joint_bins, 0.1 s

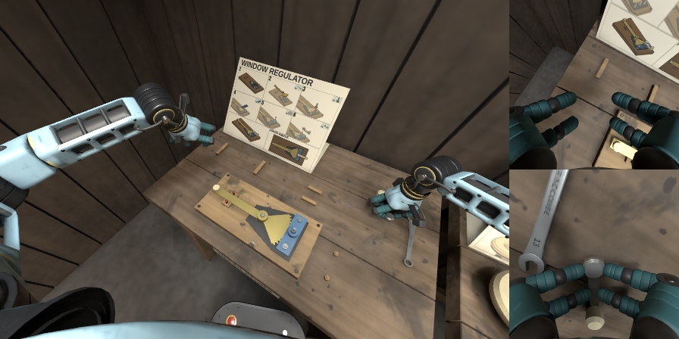R joints 61 64 -78 92 -104 74 112, 482 -350 797, 4 1 -100, -13 99 1, 19, tips 19 -18 107, 19 17 108, -19 10 110, -19 -10 110. L joints 69 63 -70 109 -118 72 -39, 561 266 945, 49 -4 -87, 6 -99 8, 40, tips 19 28 112, 19 -28 112, -19 -28 112, -19 28 112. Torso joints 674. Base. Camera 129 13 1369, 62 10 -77, 17 -99 0

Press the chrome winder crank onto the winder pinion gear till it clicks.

128 128 128 127 128 128 128 0 128 128 128 128 128 128 128 128 128 128 128 128 128 128 128 128 128 128 128 91 128 128 128 128 128 128 128 128 128 128 128 128 128 128 128 128
